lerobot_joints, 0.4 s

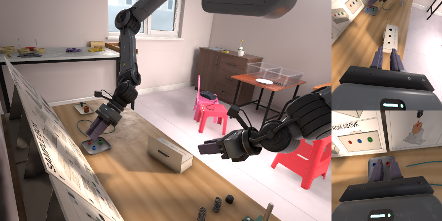R joints 34 41 -96 81 23 -42 -97, 503 -255 844, 73 -6 -68, -8 -100 -1, 23. L joints 40 56 -86 93 -26 24 -155, 365 151 938, 1 -83 -56, -100 -1 -1, 24. Torso joints 619. Base. Camera 861 403 1285, -70 -59 -41, -68 73 9
{"right_j1.pos": 33.7, "right_j2.pos": 41.4, "right_j3.pos": -95.5, "right_j4.pos": 81.2, "right_j5.pos": 22.9, "right_j6.pos": -41.9, "right_j7.pos": -96.9, "right_grip.pos": 24, "left_j1.pos": 39.6, "left_j2.pos": 56.0, "left_j3.pos": -86.4, "left_j4.pos": 92.6, "left_j5.pos": -26.0, "left_j6.pos": 24.0, "left_j7.pos": -155.1, "left_grip.pos": 25, "t1.pos": 618.7, "forward.pos": 0.0, "left.pos": 0.0, "turn_left.pos": 0.0}

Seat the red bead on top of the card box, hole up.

{"right_j1.pos": 33.4, "right_j2.pos": 38.6, "right_j3.pos": -95.0, "right_j4.pos": 75.3, "right_j5.pos": 21.7, "right_j6.pos": -39.1, "right_j7.pos": -95.5, "right_grip.pos": 24, "left_j1.pos": 39.6, "left_j2.pos": 56.0, "left_j3.pos": -86.4, "left_j4.pos": 92.5, "left_j5.pos": -26.0, "left_j6.pos": 24.0, "left_j7.pos": -155.1, "left_grip.pos": 25, "t1.pos": 618.7, "forward.pos": 0.0, "left.pos": 0.0, "turn_left.pos": 0.0}
